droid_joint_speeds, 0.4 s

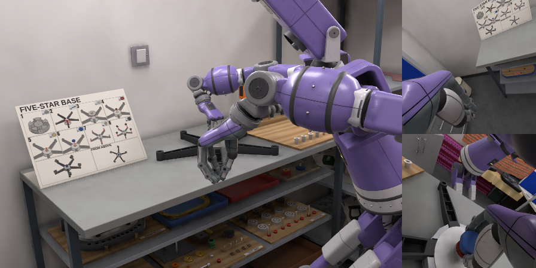R joints 111 67 -90 63 -62 106 50, 424 -448 69, -1 0 -100, -60 80 0, 24, tips 8 25 122, 24 65 124, 7 64 124, -10 42 57. L joints 92 107 -48 133 95 -61 19, 380 339 222, 0 0 -100, -97 24 0, 0, tips 14 -41 123, 22 -50 125, 4 -50 125, -13 -51 122. Torso joints 387. Base. Camera 340 1218 582, 8 -95 -29, -100 -7 -4

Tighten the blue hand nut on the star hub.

[-0.22, 0.60, 0.13, 0.60, 0.36, -1.15, 1.50, 0.91, 0.004, 0.000, 0.000, 0.000, 0.000, 0.000, 0.000, 0.000, 0.000, 0.000, 0.003, -0.003, 0.00, -0.01, 0.01, 0.00, -0.01, -0.01, 0.01, 1.00, 0.000, 0.000, 0.000, 0.000, 0.000, 0.000, 0.000, 0.000, 0.000, 0.000, 0.000, 0.000, 0.000, 0.000, 0.000, 0.000]
